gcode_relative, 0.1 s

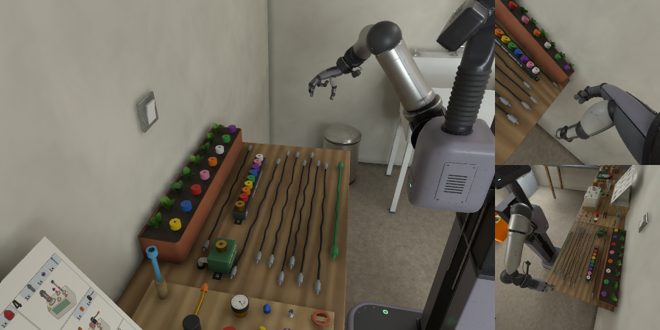R 394 -438 236, 14 4 -99, 99 -2 14, 61, tips 13 4 105, 20 77 106, 5 78 105, -9 33 55. Base. Camera 331 888 808, 22 -80 -56, -97 -23 -5

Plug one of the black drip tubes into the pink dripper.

G91 G1 X24.3 Y2.6 Z-13.4 A0.6 B-2.6 C-0.4 S66.1
M100 (thumb) 1.0 0.0 -0.3
